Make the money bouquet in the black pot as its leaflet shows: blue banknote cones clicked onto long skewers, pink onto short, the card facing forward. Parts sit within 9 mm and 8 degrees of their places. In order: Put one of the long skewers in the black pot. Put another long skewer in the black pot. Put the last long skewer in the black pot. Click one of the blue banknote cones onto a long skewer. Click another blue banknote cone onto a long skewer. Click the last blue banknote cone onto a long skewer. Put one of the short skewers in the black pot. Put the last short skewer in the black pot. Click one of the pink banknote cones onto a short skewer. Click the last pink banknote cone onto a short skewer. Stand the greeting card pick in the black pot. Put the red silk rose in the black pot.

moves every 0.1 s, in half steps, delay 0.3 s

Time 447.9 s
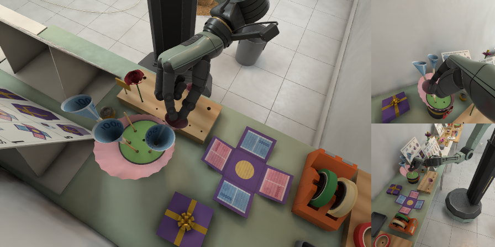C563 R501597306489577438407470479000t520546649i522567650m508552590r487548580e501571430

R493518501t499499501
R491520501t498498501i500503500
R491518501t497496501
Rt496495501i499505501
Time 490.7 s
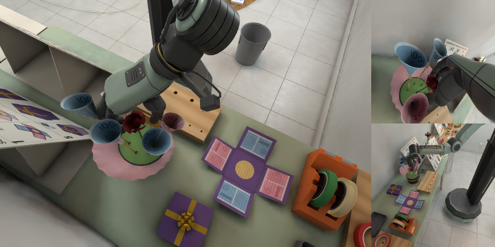C563 R478605305493600503403494476053t519520649i531592650m507592650r487548579e497552399

R511458511
R517452516
R519448521
R520446525500500500500
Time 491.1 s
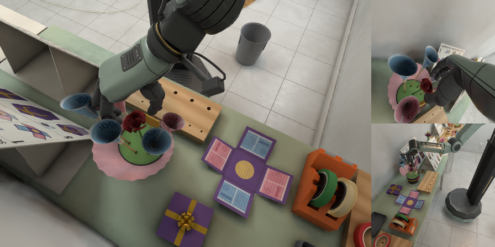C563 R479596305493600503403494476053t519520649i531592650m508592650r487548579e497552399

R519450527498500499500
R512462529494500500500
R504474532489500500500
R500480537483500499500
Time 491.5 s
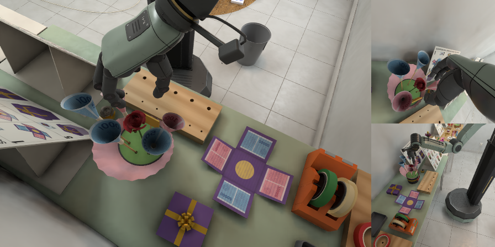C563 R483585310493600503403494475053t519520649i531592650m508592650r487548579e499553401

R500482537480500501500
R501486533482502501500
R503488525487502501500
R502494512494500500500
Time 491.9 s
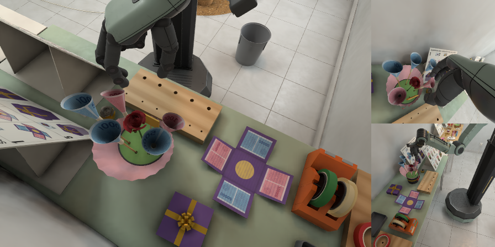C563 R484578317494600493403492476053t519520649i531592650m508592650r487548579e499559408

hold
R498502499500500500500
hold
hold
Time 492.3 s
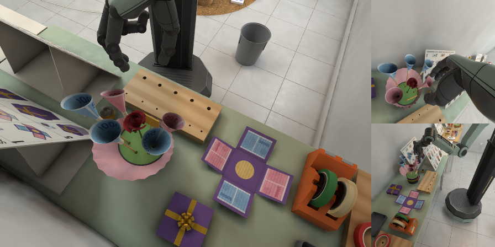C563 R485575322494598483403490477053t519520649i531592650m508592650r487548579e498564416

hold
hold
hold
hold
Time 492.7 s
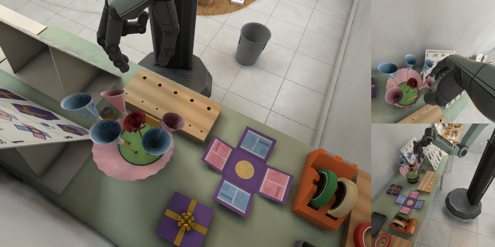C563 R485575322494598483403490477053t519520649i531592650m508592650r487548579e498564416

hold
hold
hold
hold
